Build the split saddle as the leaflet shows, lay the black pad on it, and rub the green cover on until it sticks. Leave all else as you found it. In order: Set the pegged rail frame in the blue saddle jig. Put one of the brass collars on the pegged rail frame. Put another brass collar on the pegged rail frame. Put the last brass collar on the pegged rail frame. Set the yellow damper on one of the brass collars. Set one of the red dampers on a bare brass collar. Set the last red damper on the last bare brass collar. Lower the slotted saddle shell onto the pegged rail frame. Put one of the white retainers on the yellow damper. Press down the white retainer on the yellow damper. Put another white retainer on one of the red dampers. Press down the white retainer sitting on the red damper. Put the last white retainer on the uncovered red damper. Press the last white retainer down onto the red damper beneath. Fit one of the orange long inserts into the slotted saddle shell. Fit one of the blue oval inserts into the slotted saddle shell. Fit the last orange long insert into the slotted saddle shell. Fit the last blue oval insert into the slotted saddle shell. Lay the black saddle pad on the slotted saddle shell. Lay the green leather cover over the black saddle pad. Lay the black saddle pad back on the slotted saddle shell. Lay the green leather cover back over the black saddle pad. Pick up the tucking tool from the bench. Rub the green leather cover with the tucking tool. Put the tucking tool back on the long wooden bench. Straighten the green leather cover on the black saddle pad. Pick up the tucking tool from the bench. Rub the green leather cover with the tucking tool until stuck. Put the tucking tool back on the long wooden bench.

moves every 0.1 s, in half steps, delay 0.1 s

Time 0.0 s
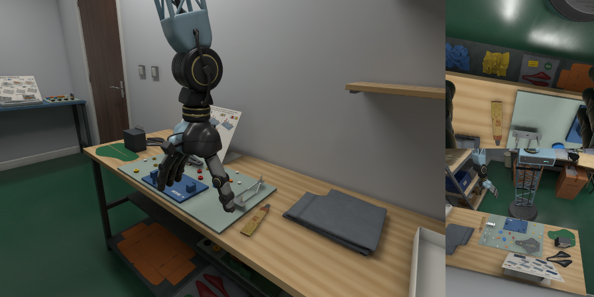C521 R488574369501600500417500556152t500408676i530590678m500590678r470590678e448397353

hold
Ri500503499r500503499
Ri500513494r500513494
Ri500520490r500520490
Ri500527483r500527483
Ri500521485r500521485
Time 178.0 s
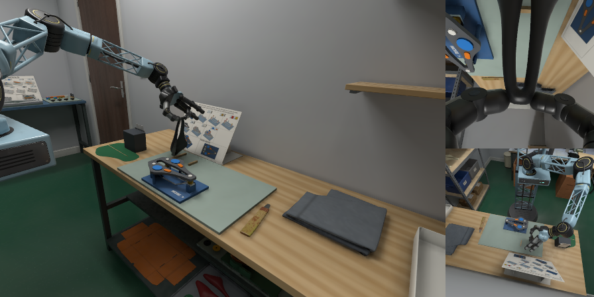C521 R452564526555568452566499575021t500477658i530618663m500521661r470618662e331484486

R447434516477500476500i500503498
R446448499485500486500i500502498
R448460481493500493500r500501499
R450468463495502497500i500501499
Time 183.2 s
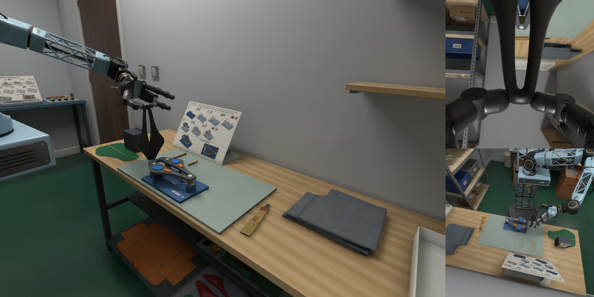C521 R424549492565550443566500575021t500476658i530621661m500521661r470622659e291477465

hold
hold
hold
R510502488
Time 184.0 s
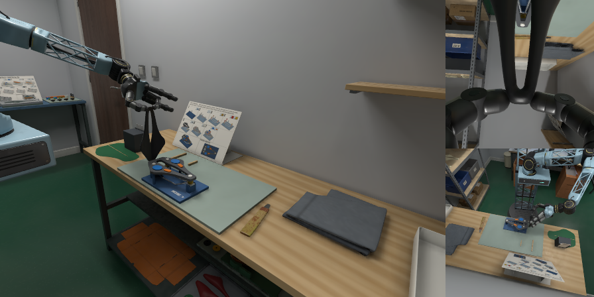C521 R430550486565550443566500575021t500476658i530621661m500521661r470622659e293476467

R557508451
R563514445e526504519
R565520442
R565526442505500503500
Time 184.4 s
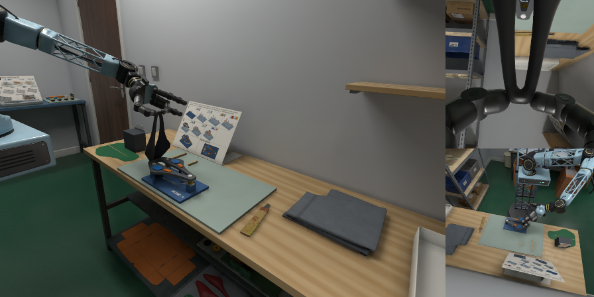C521 R443553474565550442566501575021t500476658i530621661m500521661r470622659e299476471

R564530444509500508500
R564536444513498513500
R560544446519498519500
R557552448522500526500
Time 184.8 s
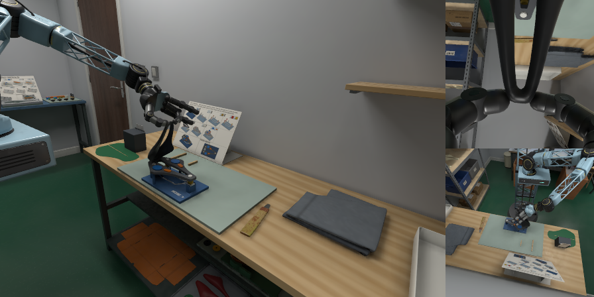C521 R457561462559561447566500575021t500476658i530621661m500521661r470622659e315467474

R554556452525500528500e623418500
R550558458525498528500e620434498
R540556464525498528500e622442494
R535558470524500525500e622448490
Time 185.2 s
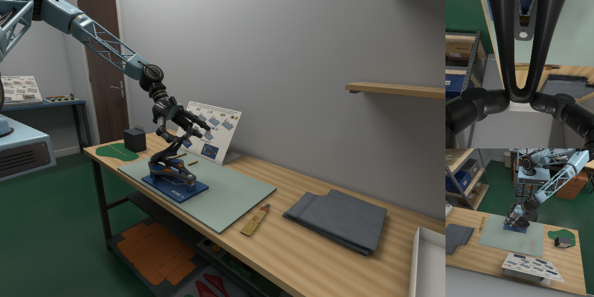C521 R467574453545579459566501575021t500476658i530621661m500521661r470622659e341453475

R532560473524500525500e622456487
R527558477523500524500e621462482
R521554482523500524500e620464475
R517554485523500524500e621468470
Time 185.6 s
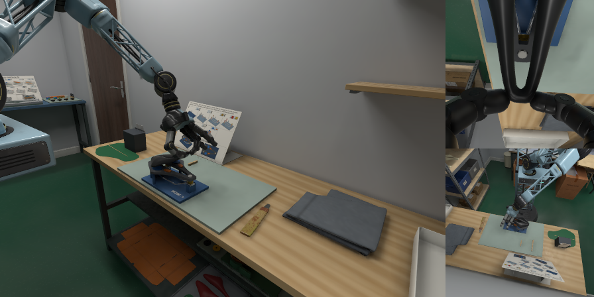C521 R473587448531591472566501575021t500476658i530621661m500521661r470622659e366447472

R516552486523500524500e620474467
R514550490524500525500e620482465
R510546492523500527500e614492466
R506542494523500527500e606500468
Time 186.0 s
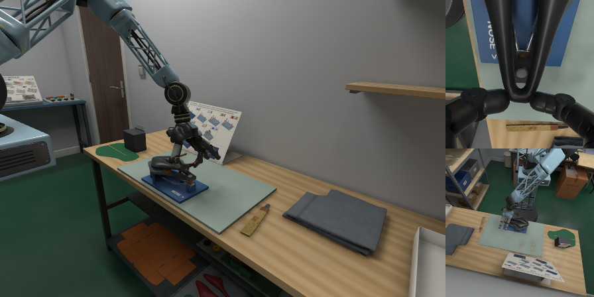C521 R475599446514598487566501575021t500476658i530621661m500521661r470622659e389444467

R506534499523500524500e594498465
R503524499519500519500e582492460
R500512500513502513500e557488465
Re526492481
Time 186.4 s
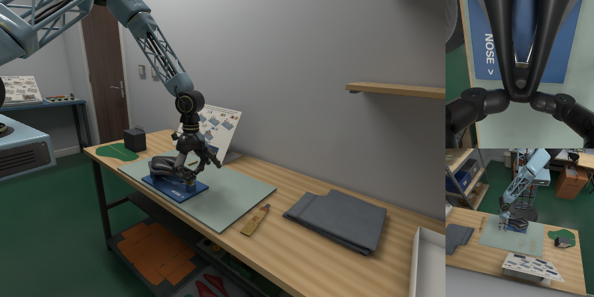C521 R476604446501600499566500575021t500476658i530621661m500521661r470622659e405444460

hold
hold
Ri500503497
Rt500501499m500498499
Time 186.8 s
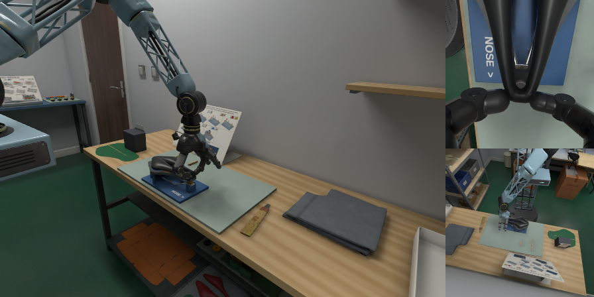C521 R476604446500600500566500575021t500476658i530621661m500521661r470622659e406443459

R500500500t500499499i500504496m500501499r500501499
Rt500496499m500503499r500502498
Ri500503497m500503499
Rt500497500m500503500
Rm500502500
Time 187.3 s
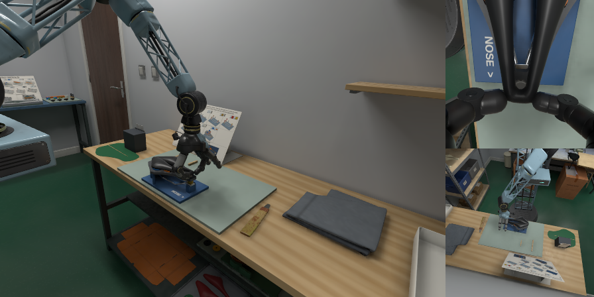C521 R476604446500600500566500575029t500473658i530619662m500525660r470624657e406443459

Rt500499500i500503497m500501500
Ri500503497
Ri500506494
hold
R504494498
R509486494
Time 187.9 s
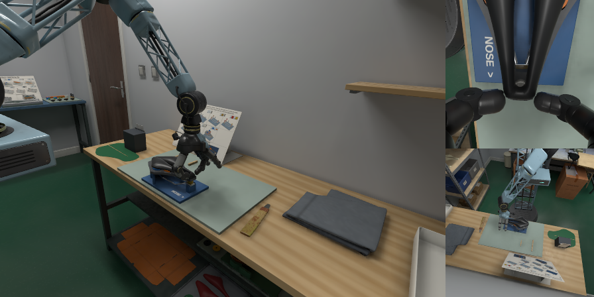C521 R476604446500600500566500575031t500472657i530618662m500526660r470624657e406443459

R506472494
R498460499
R493464503
R496482502
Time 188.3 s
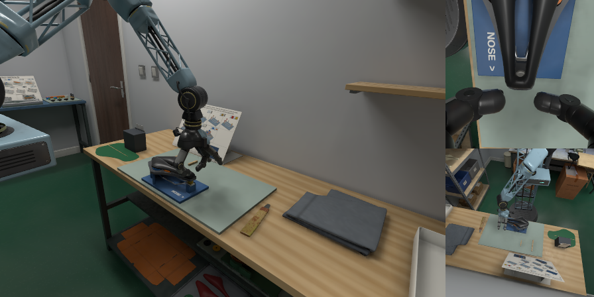C521 R476598445500600500566500575031t500472658i530619662m500526660r470624657e403439457

hold
hold
Ri500505496
Rt500497504m500503503
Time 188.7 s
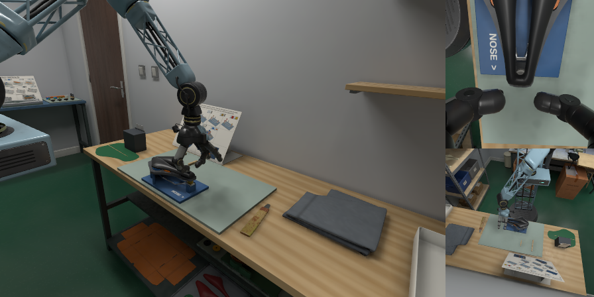C521 R476596446500600500566500575031t500472658i530619662m500526660r470624657e403439457

Rt500484514i500505496m500518513
Rt500460521m500541520
Rt500449516i500502498m500552514
Rt500457506m500544504
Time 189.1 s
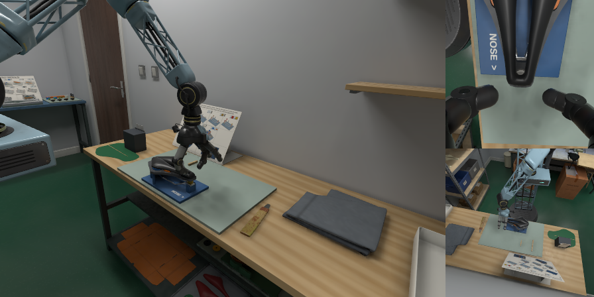C521 R476597446500600500566500575086t500447676i530624658m500556679r470624657e403439457

Rt500475499m500525498
Rt500485496
hold
Rm500499499
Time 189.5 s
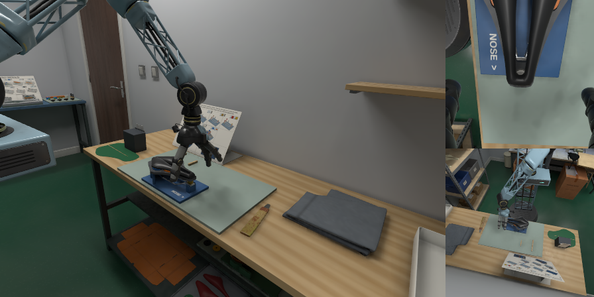C521 R476597446500600500566500575152t500411677i530624657m500590679r470624657e403439457

Rt500498498m500500499
Rt500515505m500483505
Rt500516505m500483505
Rt500516505m500483505
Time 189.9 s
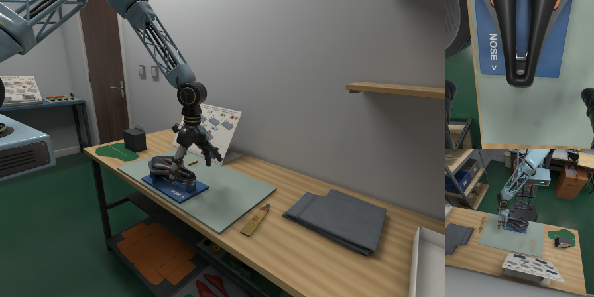C521 R476597446500600500566500575143t500415678i530624657m500582681r470624657e403439457

Rt500511502m500483503
Rt500508501m500486502
Rt500507501m500489501
Rt500508501m500492500
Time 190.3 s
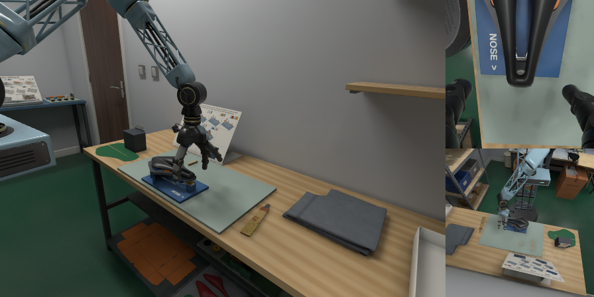C521 R476597446500600500566500575110t500429682i530624657m500562685r470624657e403439457

Rt500508500m500494499
Rt500508500m500494499
Rt500508499m500494499
Rt500509499m500494499
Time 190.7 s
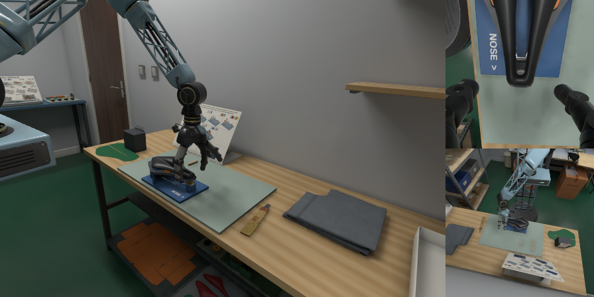C521 R476597446500600500566500575093t500437682i530624657m500553684r470624657e403439457

Rt500506498m500500498
R495496504t500491495m500521495
R490492512t500492495m500519495e482496505
R475486524t500497496m500510496e466492509
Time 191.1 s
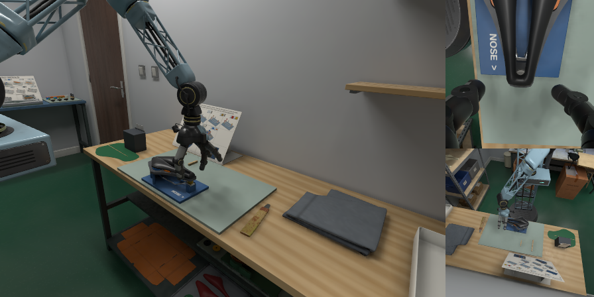C521 R476596446500600500566500575098t500440679i530624657m500561681r470624657e401438457

R458480537t500505498m500497498e450484508
R440480550t500509499m500492500e436482507
R430484558t500511500m500490500e428484509
R427490563t500507500m500489500e426488512
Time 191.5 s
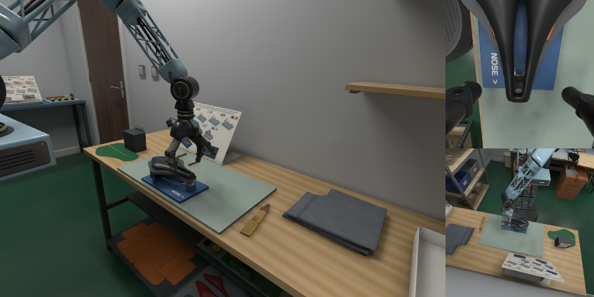C521 R465592455500600500566500575094t500444676i530624657m500561678r470624657e388435459

R426492564m500488500e429492512
R429496559t500502500m500489500e435496509
R438500553t500505500m500489500e445498508
R454500539t500508500m500489500e461500506
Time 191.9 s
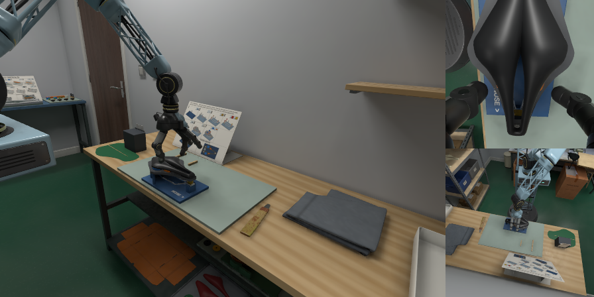C521 R450591468500600500566500575075t500449676i530624657m500547678r470624657e374433461

R470500526t500510500m500488500
R484500514t500511500m500488500
R494500506t500512500m500494500
Rt500511500m500495500
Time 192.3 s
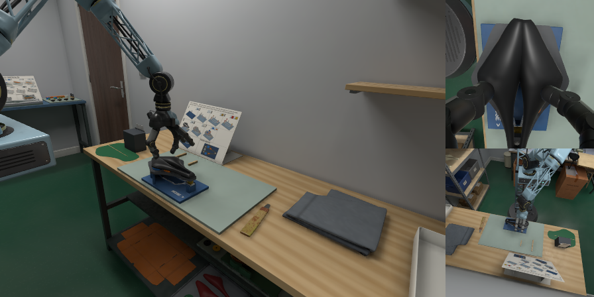C521 R444591474500600500566500575050t500459676i530624657m500533678r470624657e370433462

Rt500506500m500496500
Rt500502499m500498499
R500502500t500505498i500497502m500493498r500498502
R500512500t500502500i500500499m500499500r500501500
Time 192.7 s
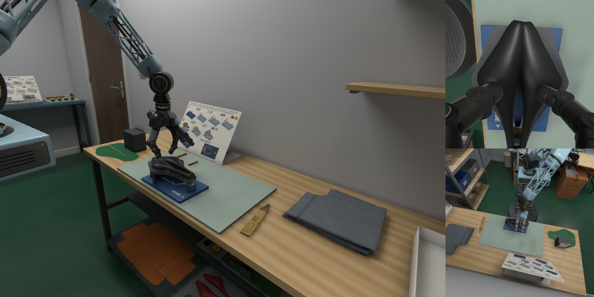C521 R444591474500600500566500575039t500467676i530624657m500529678r470624657e370433462

R500520500i500501499m500501501
R500520500
R500512500
R501506498
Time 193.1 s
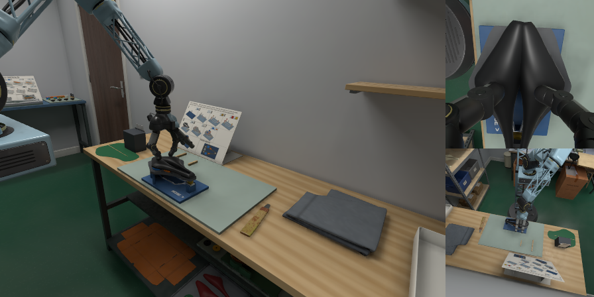C521 R444595474500600500566500575037t500469676i530625657m500529678r470625657e372435463

hold
hold
hold
Rt500498499m500504500
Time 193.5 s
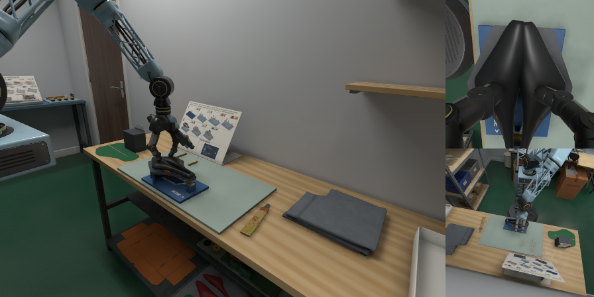C521 R444595474500600500566500575037t500469676i530625657m500528678r470625657e372435463

Rt500493499m500508500
R502500501t500490499m500512500
Rt500493500m500512500
Rm500510500
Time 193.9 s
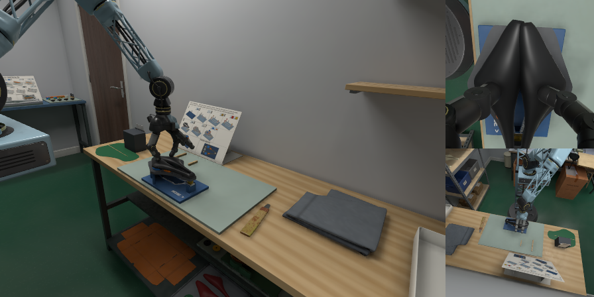C521 R444595474500600500566500575051t500462675i530625657m500536678r470625657e373435463

R500502500
Rm500504501
Rm500502501
Rm500501501
R502500501m500500501
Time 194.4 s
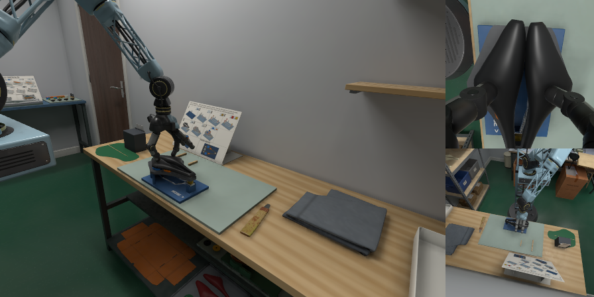C521 R444595474500600500566500575058t500460675i530625657m500541678r470625657e373435463

Rm500500501
Rm500500501
R501502498m500500501
Rm500499500
Rm500499500
R500502500501500498500
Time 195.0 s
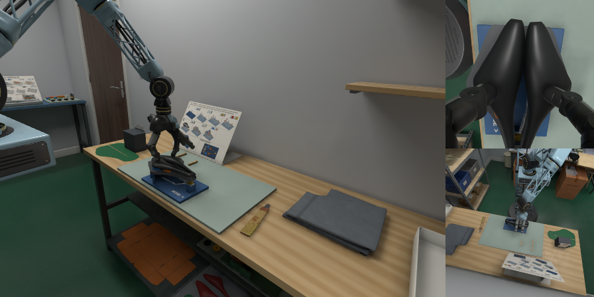C521 R445595474500600500566500575056t500460675i530625657m500539678r470625657e373435463

R500504500505500496500
R498504499506500494500m500499500
hold
hold
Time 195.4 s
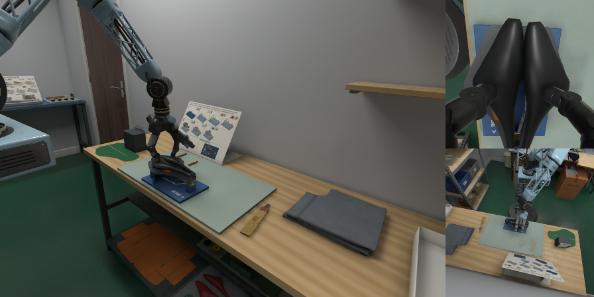C521 R445595474503600504566495575055t500460675i530625657m500538678r470625657e374433461

Rt500501501
hold
Rt500497501m500503501
R498504496t500493500m500506500
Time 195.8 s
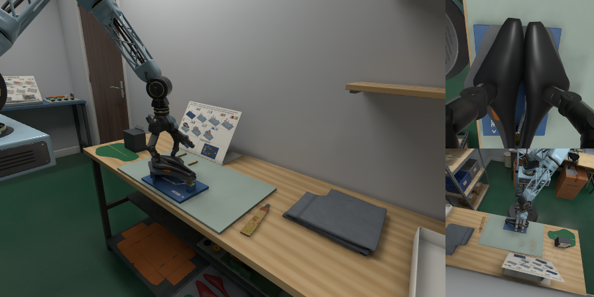C521 R445595474503600503566495575055t500460676i530625657m500538678r470625657e374433461

R496504495t500492500m500507500
R494502494t500493500m500507500
R496502495t500494500
Rt500498500
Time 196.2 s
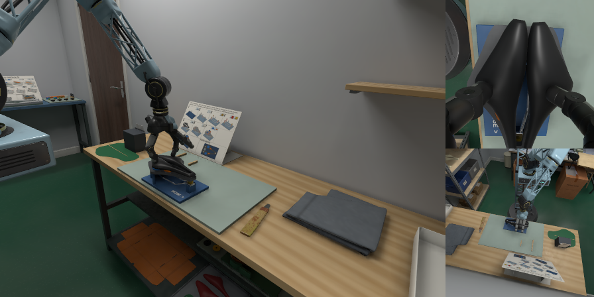C521 R444595473503600503566495575068t500453676i530625657m500544678r470625657e374433460

hold
Rt500504500i500498502m500495500r500499501
Rt500509499i500494505m500488499r500495504
R500496500t500515498i500493506m500478496r500493506
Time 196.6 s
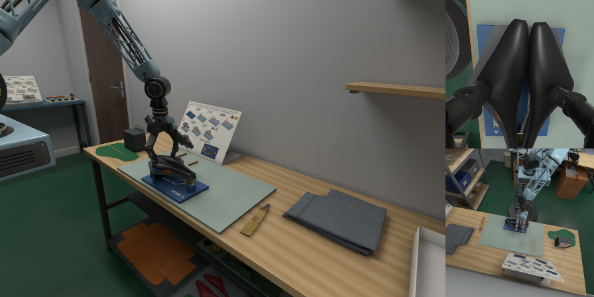C521 R444595473503600504566495575063t500455676i530623659m500541678r470624658e374433460

R500486500t500525494i500492506m500465489r500493506e488496497
R501480498500506500500t500529491i500492506m500461485r500492506e482496498
R504484498499520502500t500527492i500492506m500470488r500492506
R507492497499532502500t500491505i500509492m500517510r500508493
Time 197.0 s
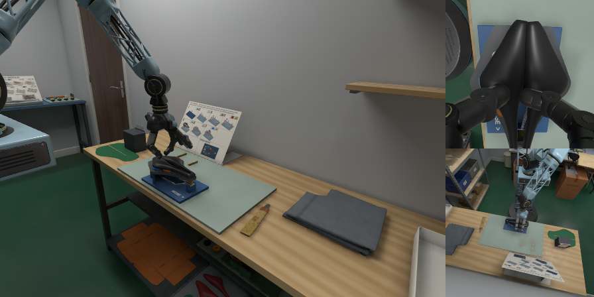C521 R444592472503600503571496570000t500483669i530613666m500501665r470614666e371432460

R507498497499536502500t500488507m500522513
R507496497497538501500t500492505m500515510
R507496497497538501500t500501502m500500502e479518518
R507498497500538500500t500507500i500502499
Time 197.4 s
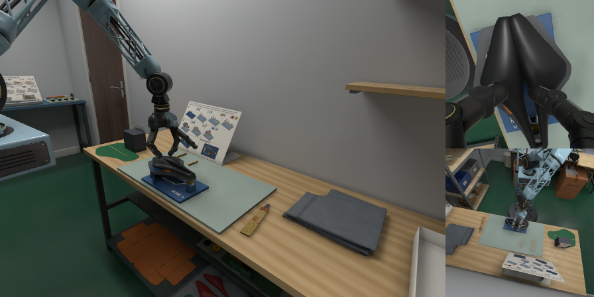C521 R445591472503600501588497548023t500473676i530624657m500520678r470624657e367435463

R507498497500538500500
R505498496499526502500t500504499m500496499
Rt500512496i500495505m500481493r500495504
Rt500501500i500500501m500500501r500501500
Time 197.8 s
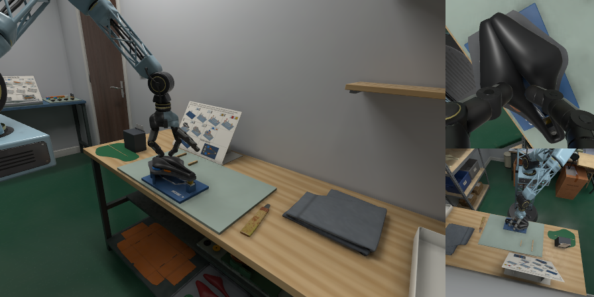C521 R446591471502600501595498530007t500481675i530624657m500512676r470623658e366437465

R501500498500502500500t500502500i500499501m500499500r500501500
R503500499500510500500t500497502i500501499m500510503r500503498
R503500499500518500500
R504498498500522500500i500502498
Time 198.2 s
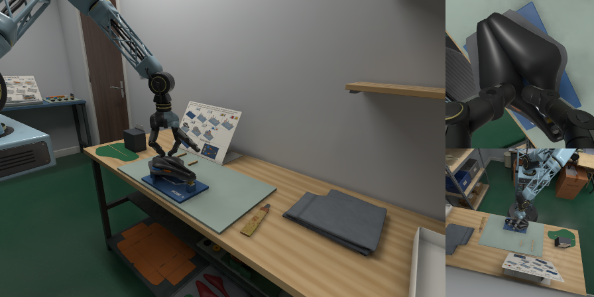C521 R447591471502600500597498523010t500482676i530623659m500515677r470625657e366438466

R504500498500524500500m500502501
R507500497500528500500i500503497
R507500497499534502500e491518514
R507500497499538502500
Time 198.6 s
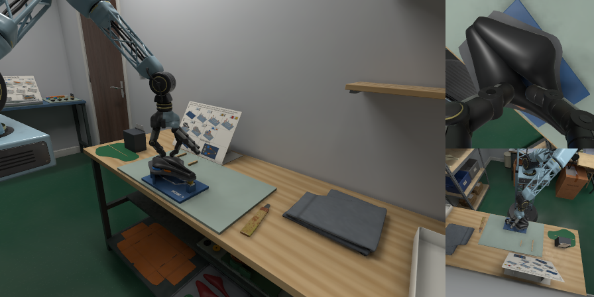C521 R448591470502600500600498502013t500481676i530622659m500517678r470625657e364440468

R507502497500538500500
R508502495502538501500e496516514
R508502495501536503500
R508502498499536502500
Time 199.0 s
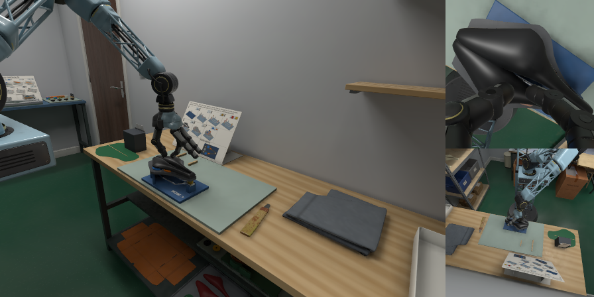C521 R449591470500600500596500473013t500481676i530622659m500517678r470625657e363444471

R507502497500538500500
R505504496502538501500
R505504496502538501500e498516511
R509504496500538500500
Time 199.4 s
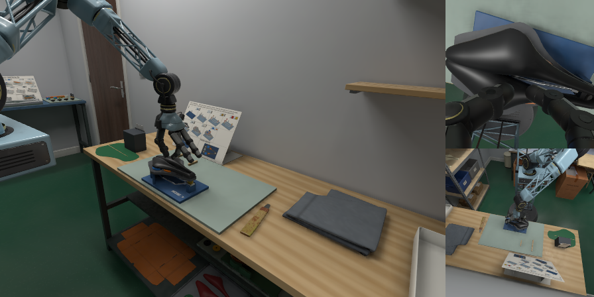C521 R451592469500600500585501447013t500481676i530622659m500517678r470625657e363447473

R507506497500534500500
R504518498502520501500
R501530498
R500532500e509524515
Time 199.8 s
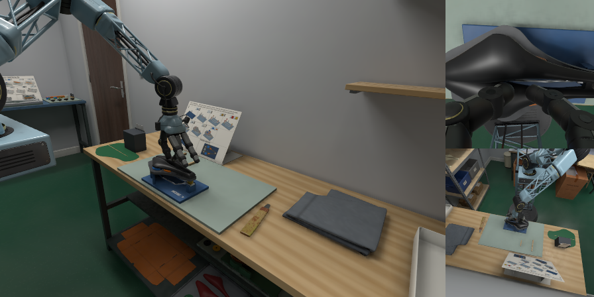C521 R452596469499600501575501434013t500481676i530622659m500517678r470625657e365451475

R498528499500500500500e505522515
R498518499e503512507
R499512497e503506502
R496512495498500499500t500498501e499504502
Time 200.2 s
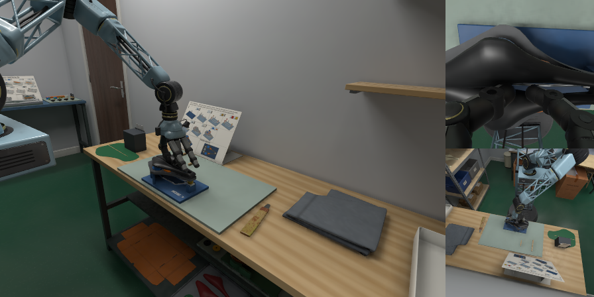C521 R451599468499600502575502434011t500483675i530622659m500517678r470625657e366453476

R494510491t500497501e496502502
R492510490
R494510491t500496502
R494508494t500496503
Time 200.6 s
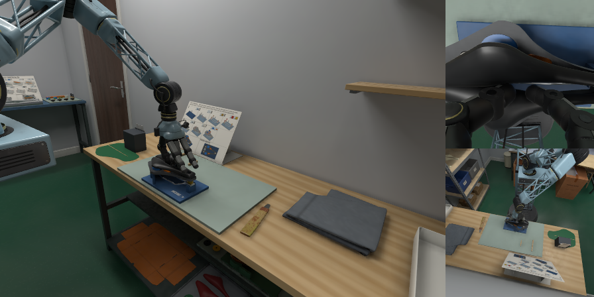C521 R450599467499600501575502434011t500483674i530622659m500517678r470625657e365452476

R496508495t500495503
hold
Rt500494503
R497508498
R498500499t500493503
R500492500
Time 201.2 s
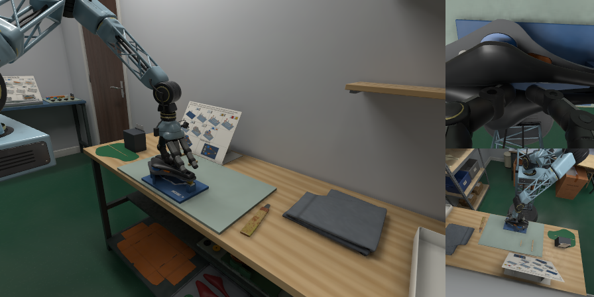C521 R450599467499600501575501433011t500483675i530622659m500517678r470625657e365452476

R499482502t500493503
R501472503
R502460504t500500499
R505456503t500504498e482480487
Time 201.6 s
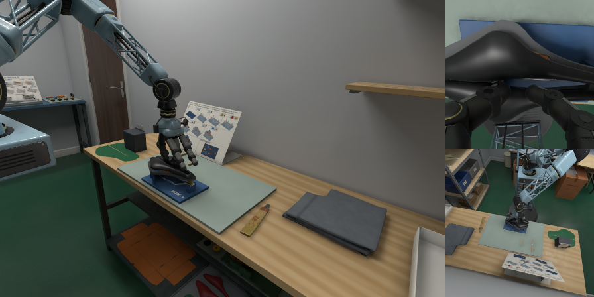C521 R450594467499600501575501434018t500476678i530622659m500517678r470625657e363448474

R503470502e487490494
hold
hold
hold
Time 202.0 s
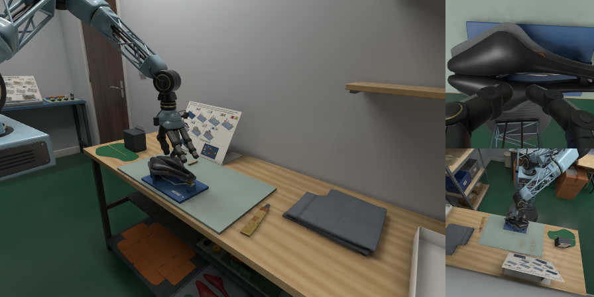C521 R451589468499600501575501434014t500480676i530622659m500517678r470625657e361447473

R516502475t500499500m500502500
R533506448t500496500m500505500
R549508427t500492500m500508500e563500495
R554508418t500490500m500510500e570502495
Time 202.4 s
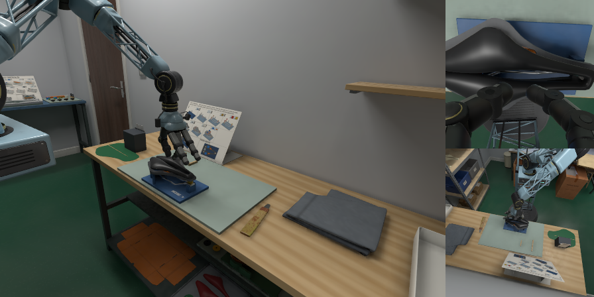C521 R456590460499600500575501434019t500478676i530622659m500520678r470625657e370447472

R556508415t500489500m500511500e578504493
R558508416e580504489
R555514417e580510489
R550524425e578518493
